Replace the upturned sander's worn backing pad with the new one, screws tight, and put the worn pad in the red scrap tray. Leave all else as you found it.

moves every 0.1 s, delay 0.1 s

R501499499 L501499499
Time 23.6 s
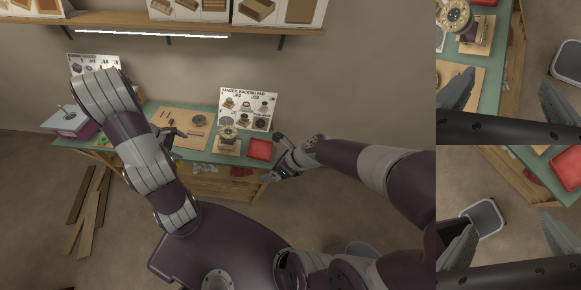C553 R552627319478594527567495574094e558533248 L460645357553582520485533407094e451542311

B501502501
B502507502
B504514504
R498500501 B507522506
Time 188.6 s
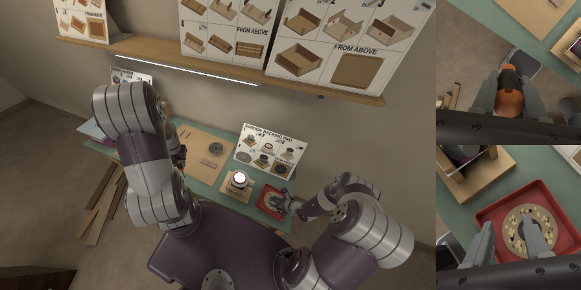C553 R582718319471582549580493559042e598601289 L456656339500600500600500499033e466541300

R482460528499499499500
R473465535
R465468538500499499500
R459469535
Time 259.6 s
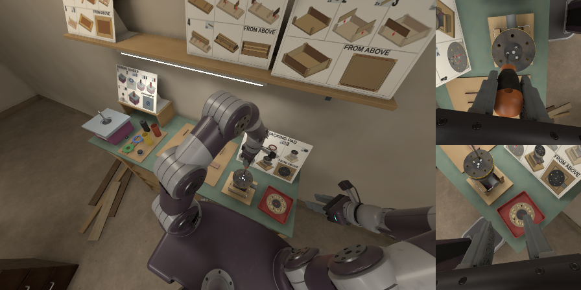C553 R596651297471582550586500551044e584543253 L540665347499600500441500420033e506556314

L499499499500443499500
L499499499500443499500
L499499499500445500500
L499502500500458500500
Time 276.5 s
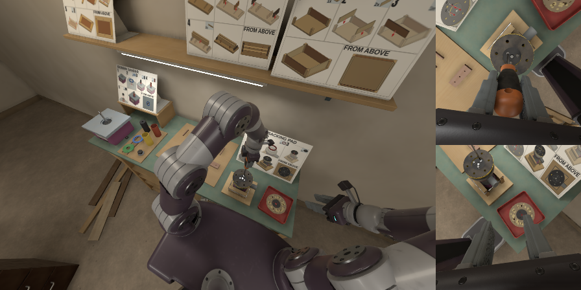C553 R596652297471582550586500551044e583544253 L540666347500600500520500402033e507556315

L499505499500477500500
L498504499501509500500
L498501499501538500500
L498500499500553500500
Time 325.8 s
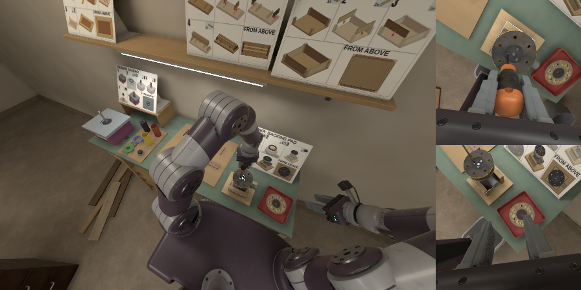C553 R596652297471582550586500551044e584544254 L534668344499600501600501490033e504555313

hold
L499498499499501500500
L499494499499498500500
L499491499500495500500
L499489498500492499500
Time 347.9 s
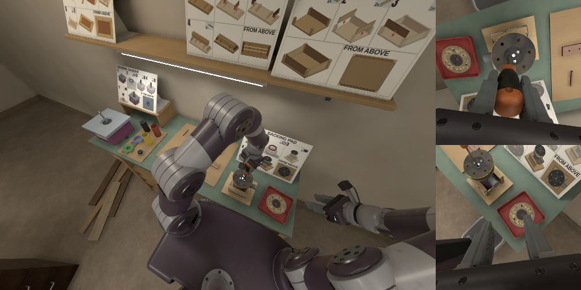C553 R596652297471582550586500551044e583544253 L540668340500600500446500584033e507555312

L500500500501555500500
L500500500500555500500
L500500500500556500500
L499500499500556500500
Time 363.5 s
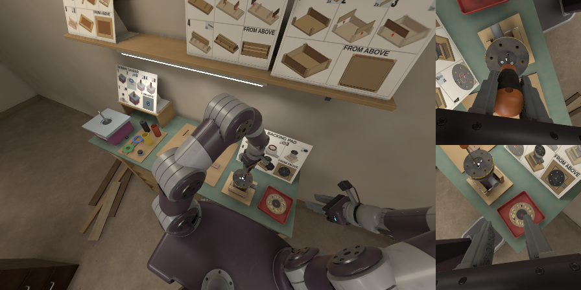C553 R596652297471582550586500551044e583544254 L540668340500600500408500461033e507555312

L498501500501559500500
L498501500501559500500
L499501500501558501500
L499501500501558501500
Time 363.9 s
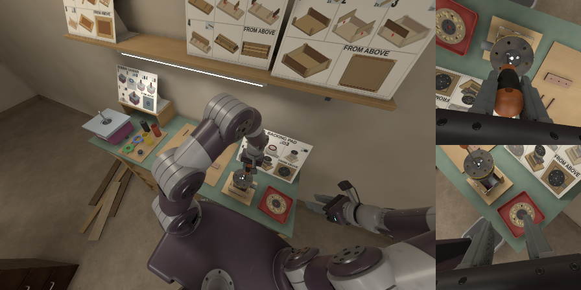C553 R596652297471582550586500551044e584544254 L540668340500600500409500542033e507555312

L499501501500559500500
L499501501500558500500
L499501500501559500500
L499501500501558500500
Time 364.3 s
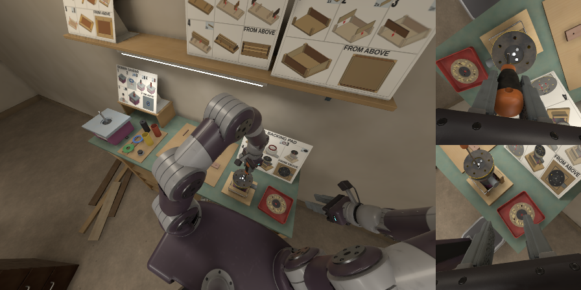C553 R596652297471582550586500551044e584544253 L540668341500600500470500595033e507556312

L499501500501558500500
L500501500500558500500
L500501500500560500500
L500501499500560500500
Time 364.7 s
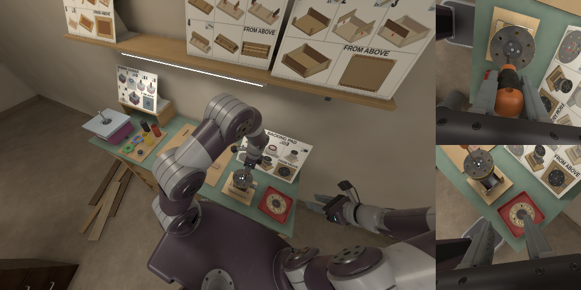C553 R596652297471582550586500551044e584544254 L540668341499600500550500587033e507556312

L499501499501559500500
L499501498501559500500
L499501499500560500500
L499501499500556500500
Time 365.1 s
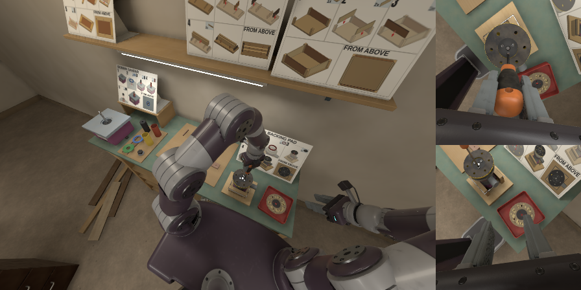C553 R596652297471582550586500551044e584544254 L540668341499600501597500523033e508556312

L499501499500537500500
L499501499500517500500
hold
hold
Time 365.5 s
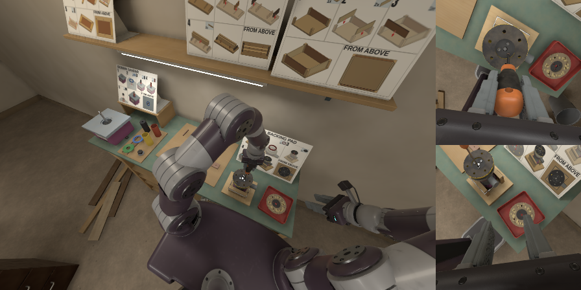C553 R596652297471582550586500551044e584544254 L540668341499600500598501482033e508556312

L498499499500502499500
L498496499500501499500
L499489499500498500500
R498499499500499499504 L499482499500496500500
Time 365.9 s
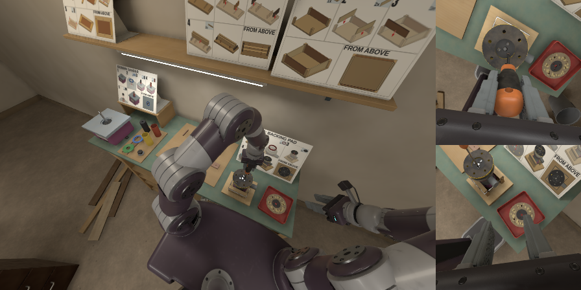C553 R596652297471582550586500551044e583543253 L540668340500600500598500483033e507555311

R497499499501496498500 L499478498500494500500
R496499501503491496500 L498482498499493500500
R495500505506481492500 L498489494496491500500
R494501508509472488500 L497497489493489499500
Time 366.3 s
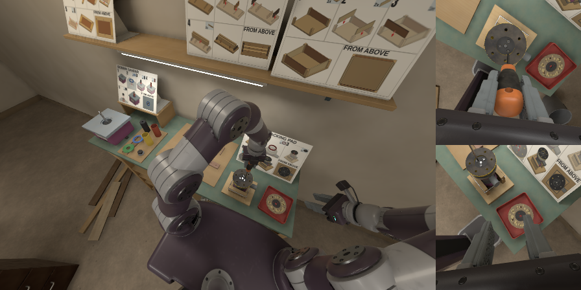C553 R596651298470582549581495559044e583544254 L540660340500600500600500492033e504552309

R493501509513465485500 L497506478487485496500
R491501510515461483500e505504508 L498512468481479494500e498503504
R490501509516459482500 L502514461476472491500
R489501509517459483500e501503505 L508512460474467488500e498509515
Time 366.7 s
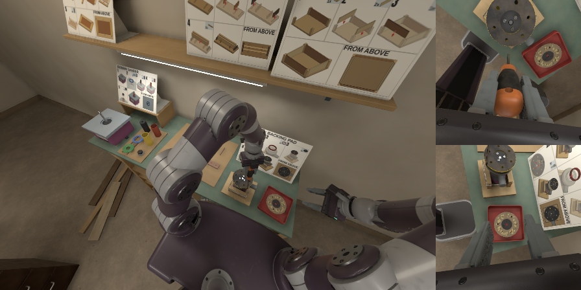C553 R593653302463581546537467587048e584546256 L540663330508598480598495518033e503552310

R489502509518459484500e502507508 L514508467474464486500
R490502509519459484500 L519504478475462485500
R489502509519459484500 L521502492478461484500
R489501509520460484500 L519500503482462485500
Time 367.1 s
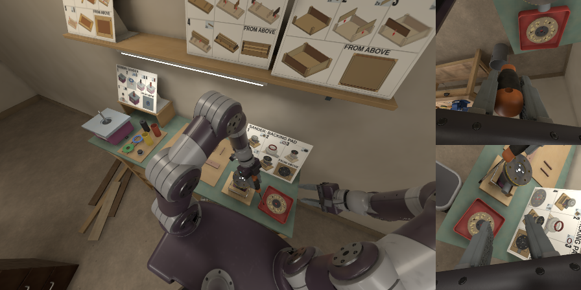C553 R589653306455579543474443578048e586548260 L547666318543581461574494568033e501556316

R488502509521460485500 L513500510486467488500
R488502508521460486500 L507501512491475491500
R488503507522460486500 L503500509495484494500
R488503507523460486500 L501500504498492497500
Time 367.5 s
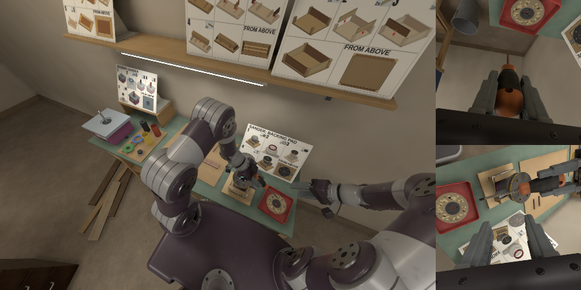C553 R584654310448577537428437530048e586551264 L552667322569567472538500592033e499562319

R488502507524460487500
R487502507524461488500 L499499499
R487503507524461489500
R486503506525461489500e502505513 Le500500499
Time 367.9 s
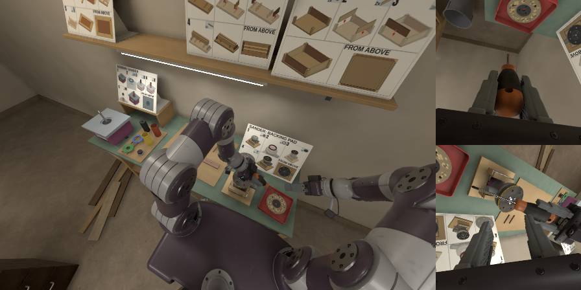C553 R579656313442575532419453464048e585555267 L553667322571565474534500594033e498563319

R486503506526462490500
R487503506525463491500 L499499499500499500500
R487505504522469493500
R487506504518476494500 L499499499
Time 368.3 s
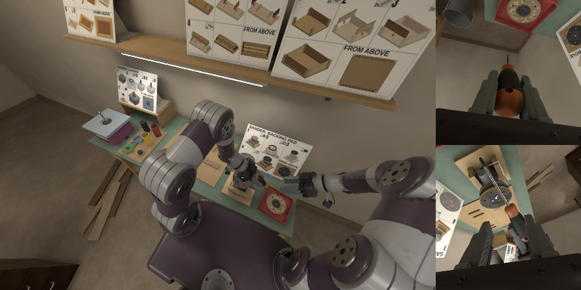C553 R574658316437573525450485415048e586558272 L553668322571565475533500594033e498564319

R486510504511485496500
R484514505505493498500
R481518505502498500500
R480521506
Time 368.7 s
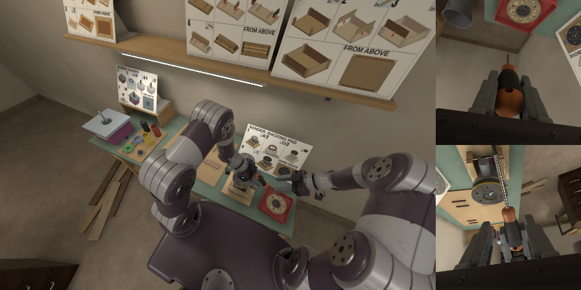C553 R568663319435573523467500406048e585561277 L553668322571566475533500594033e498564319

R481521506
R483518504
R488512502
R492507501500501499460
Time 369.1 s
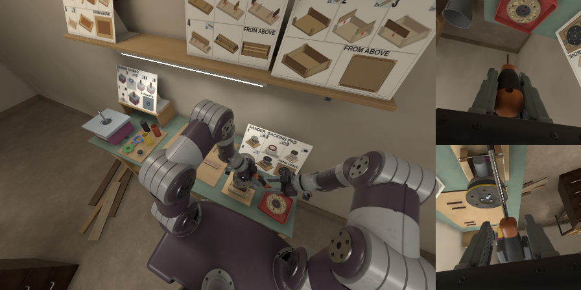C553 R560672321435572523467500406048e583567282 L553668322571566475533500594033e498564318

R496503500500500500460
R498500499500500500461
L499499499500500499500
hold
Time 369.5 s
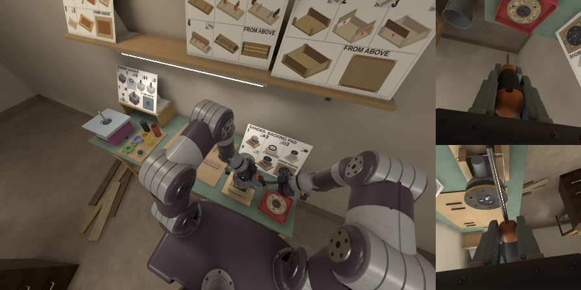C553 R559673322435573523467500406026e583569283 L553668322571566475534500594033e498564318

hold
hold
L500499499500500500531
hold
hold
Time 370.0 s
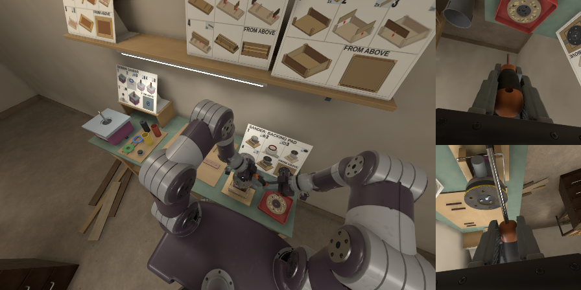C553 R559673322435573523467500406026e583568283 L553668322571565474534500594047e498564319

hold
L497498500
L494495501
L487489503
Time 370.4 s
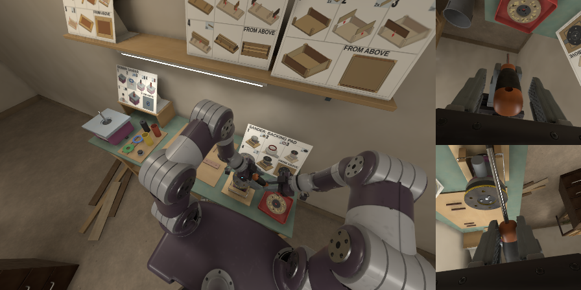C553 R559673322435573523467500406026e582568283 L552667322571565474534500594064e498564319

L480482506
L474478508499498501500
L471476510496495502500
L471479512491490504500
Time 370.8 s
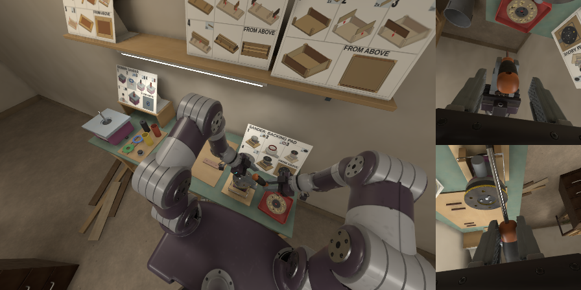C553 R559673322435573523467500406026e582568283 L544660326571566476531501595064e491558317

L473485514484483507500
R500500500 L475491514478475509500
L478495514473469510500
R500500498499501500500 L478497514471466511500
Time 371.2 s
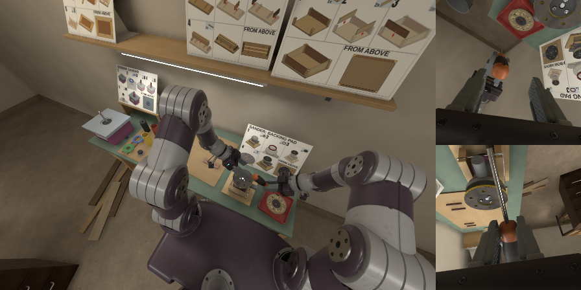C553 R559673322435573523467500406026e583569283 L533654332571567480502527596064e483552316

R499501496496502499500 L477498513470465511500
R500504492491505498500 L477498512470464510500
R500508488484508497500 L477498511470464509500
R502511486479512496500 L477498511471464508500
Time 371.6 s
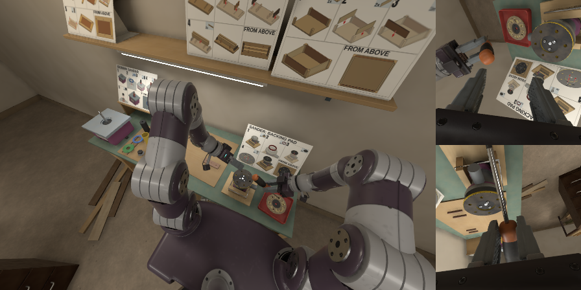C553 R560675320438576519462492408026e582568284 L524653337570570486453560565064e478549317

R504514484475516493500 L476498511471463508500
R507515484474519490500 L476498510472462507500
R509514485475521488500 L476498508472462506500
R512513488478523486500 L475498507472462505500
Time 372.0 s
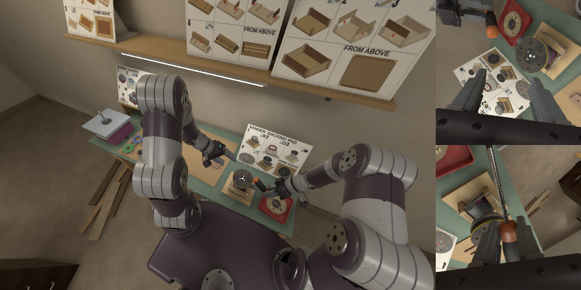C553 R562681314449586504439467428026e581567287 L514652342568574494427568504064e473547317

R514512491480525485500 L475498507473462505500
R515511495484526484500 L475498506473462504500
R516509500487528482500 L475498505473461503500
R515507504491529482500 L475499504474461503500
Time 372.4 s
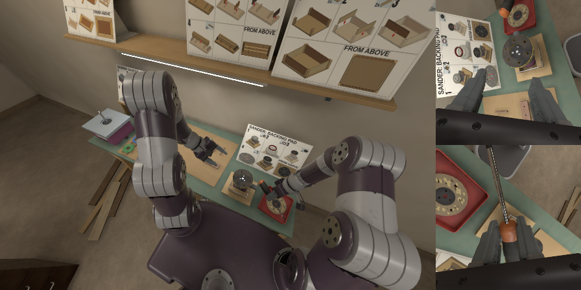C553 R568687311469595495411469465026e579566292 L504652345564577501439552440064e469544316

R515506508495530482500 L475499503474461502500
R514505511498531484500 L476498502475461501500
R512503515502532485500 L476498502477462501500
R509501517505529488500 L480498501480468501500
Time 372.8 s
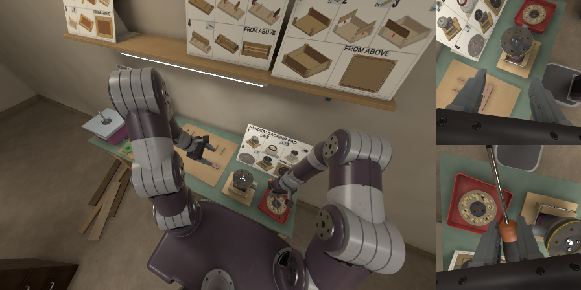C553 R574689315490599498401491510026e575565296 L493651347560580507485520403064e465542314

R505499516506523491500 L486498499486478500500
R503499513506519494500 L491499499491484500500
R501499510505515496500 L494499499495490500500
R500498507504511498500 L498499498497496501500
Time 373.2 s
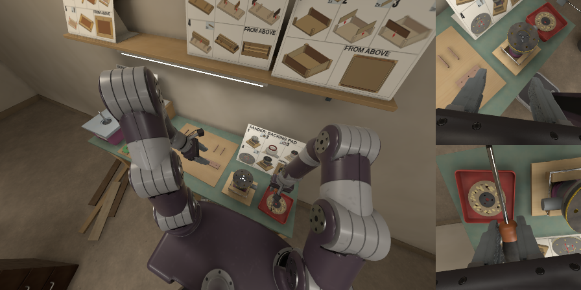C553 R576690322503600506409500541026e571565300 L488651347557582511516501401064e463541311

R500498503503506499500 L500499498499499501500
hold
hold
hold
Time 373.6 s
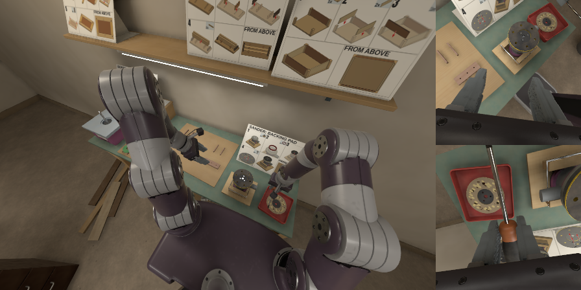C553 R576689324505599510412500548026e569566298 L488651347556582510518500402064e463541311

hold
hold
R501499497 L501499497
R502499498
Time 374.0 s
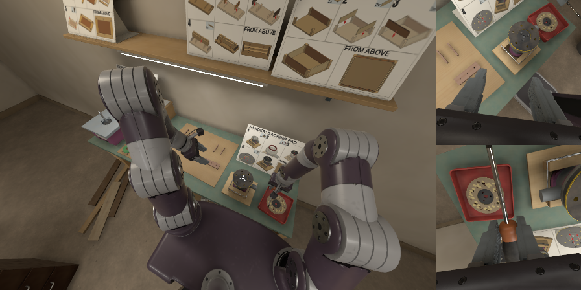C553 R576689324505599509412500548026e569566297 L487651347556582510518500402064e463541311

hold
hold
hold
hold
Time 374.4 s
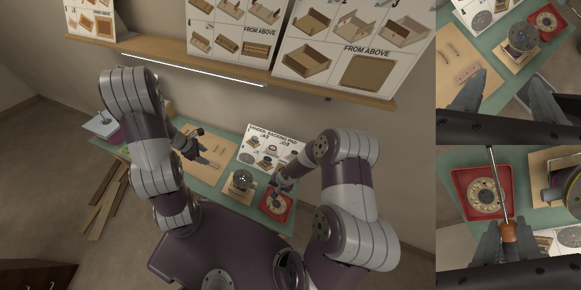C553 R576689324505599509412500548026e570566298 L488651347556582510518500402064e463541311

B500503500
B500508500
B500514500
B500521500
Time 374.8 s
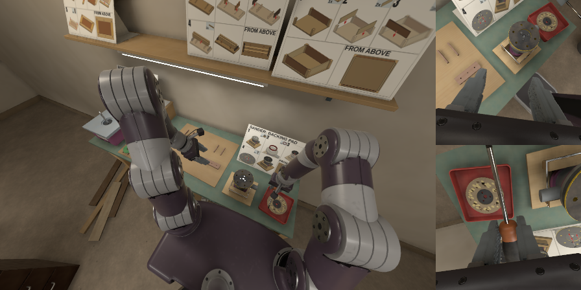C553 R576689324504599510412499548026e569566298 L487651347556582510518500402064e462541311

B500528500
B500534499
B500539499
B499545500
